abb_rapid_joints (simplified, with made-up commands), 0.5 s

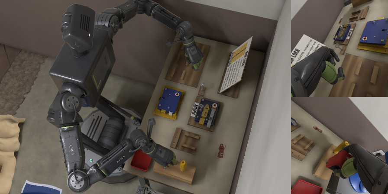R joints 48 57 -50 122 42 -82 55, 472 -242 170, -1 0 -100, 100 -3 -1, 40, tips 15 18 125, 23 72 126, 6 73 125, -10 40 66, -22 39 60. L joints 13 63 -19 107 75 -58 -20, 437 319 91, 0 1 -100, -76 65 1, 11, tips 18 -29 106, 18 -66 108, 6 -43 74, -10 -40 66, -21 -39 60. Torso joints 444. Base. Camera 669 -725 1755, -22 42 -88, 94 33 -7
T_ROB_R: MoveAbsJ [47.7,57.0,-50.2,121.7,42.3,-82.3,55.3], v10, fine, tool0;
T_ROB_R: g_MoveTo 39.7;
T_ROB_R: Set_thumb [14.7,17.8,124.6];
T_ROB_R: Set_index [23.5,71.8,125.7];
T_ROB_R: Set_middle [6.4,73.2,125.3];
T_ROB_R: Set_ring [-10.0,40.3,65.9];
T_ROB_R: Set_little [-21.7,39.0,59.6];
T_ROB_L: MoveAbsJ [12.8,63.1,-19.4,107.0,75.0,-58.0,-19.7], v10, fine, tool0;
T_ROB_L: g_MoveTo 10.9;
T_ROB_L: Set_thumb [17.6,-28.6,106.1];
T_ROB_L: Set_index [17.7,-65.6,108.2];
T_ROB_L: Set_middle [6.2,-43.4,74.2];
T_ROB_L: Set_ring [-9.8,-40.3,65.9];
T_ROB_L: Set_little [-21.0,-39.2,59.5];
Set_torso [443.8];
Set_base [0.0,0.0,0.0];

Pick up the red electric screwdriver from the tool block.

T_ROB_R: MoveAbsJ [50.9,56.7,-48.5,122.4,45.6,-85.9,54.6], v60, fine, tool0;
T_ROB_R: g_MoveTo 20.9;
T_ROB_R: Set_thumb [18.9,56.4,112.2];
T_ROB_R: Set_index [21.5,52.8,120.4];
T_ROB_R: Set_middle [5.6,54.2,119.1];
T_ROB_R: Set_ring [-9.9,40.3,60.9];
T_ROB_R: Set_little [-20.6,40.2,56.2];
T_ROB_L: MoveAbsJ [12.7,63.2,-19.3,107.1,75.0,-57.9,-19.7], v10, fine, tool0;
T_ROB_L: g_MoveTo 11.5;
T_ROB_L: Set_thumb [17.5,-27.7,106.8];
T_ROB_L: Set_index [17.8,-66.2,108.2];
T_ROB_L: Set_middle [6.2,-43.9,74.0];
T_ROB_L: Set_ring [-9.8,-40.1,66.0];
T_ROB_L: Set_little [-21.6,-39.3,59.1];
Set_base [0.2,-0.1,0.0];
